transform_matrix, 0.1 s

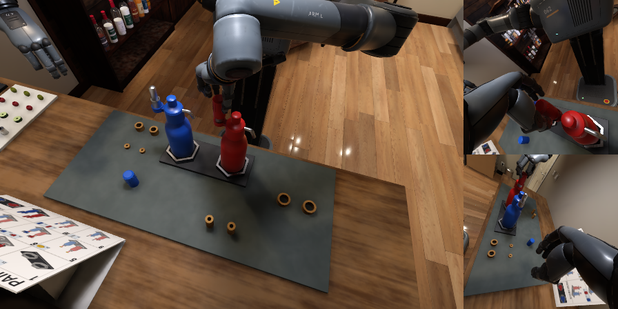R 533 -432 307, 0 1 -100, 51 86 1, 30, tips 17 24 124, 26 70 124, 6 70 125, -13 40 67. L 504 10 303, 0 1 -100, 71 71 0, 48, tips 17 -15 123, 26 -79 125, 6 -79 124, -13 -40 66. Base. Camera 910 148 704, -54 -13 -83, -28 96 4
right matrix: -0.863 0.506 0.005 0.533 0.506 0.863 0.006 -0.432 -0.001 0.008 -1.000 0.307; gripper: 0.030; thumb: 0.017 0.024 0.124; index: 0.026 0.070 0.124; middle: 0.006 0.070 0.125; ring: -0.013 0.040 0.067
left matrix: -0.705 0.709 -0.001 0.504 0.709 0.705 0.006 0.010 0.005 0.004 -1.000 0.303; gripper: 0.048; thumb: 0.017 -0.015 0.123; index: 0.026 -0.079 0.125; middle: 0.006 -0.079 0.124; ring: -0.013 -0.040 0.066
base: 0.000 0.000 0.000

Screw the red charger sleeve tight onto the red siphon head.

right matrix: -0.862 0.508 0.007 0.532 0.508 0.862 0.004 -0.431 -0.004 0.007 -1.000 0.307; index: 0.025 0.070 0.124
left matrix: -0.932 0.361 0.003 0.503 0.361 0.932 -0.003 0.010 -0.004 -0.002 -1.000 0.303; index: 0.027 -0.078 0.125
base: 0.000 0.000 0.001
